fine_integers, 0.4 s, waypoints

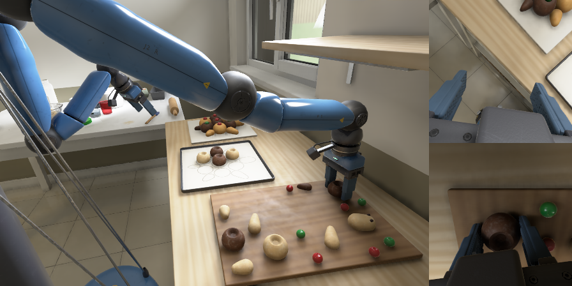R 634 -484 27, 3 -2 -100, -42 -91 1, 53. L 438 252 173, 52 5 -85, 10 -100 0, 94. Base. Camera 12 -675 459, 59 68 -43, 74 -67 -6
63415,-48447,2681,30560,-6698,521,5287,43813,25159,17298,-29958,-1462,-8455,9400,0,0,0

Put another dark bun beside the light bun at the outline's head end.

63427,-48450,2636,30611,-6709,404,4963,43817,25152,17294,-29959,-1462,-8453,9400,3,-11,-2
